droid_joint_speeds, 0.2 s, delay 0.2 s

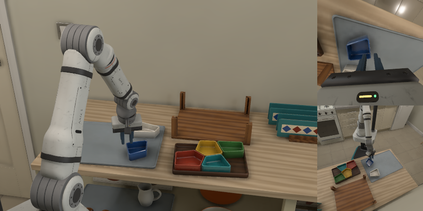R joints -26 24 120 22 24 -51, 490 251 80, 13 23 -96, -85 52 1, 22. Torso joints 435. Camera -283 -778 888, 60 66 -46, 73 -68 -1

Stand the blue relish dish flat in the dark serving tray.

[0.00, 0.15, 0.04, 0.19, -0.17, -0.23, 0.80, 0.000]
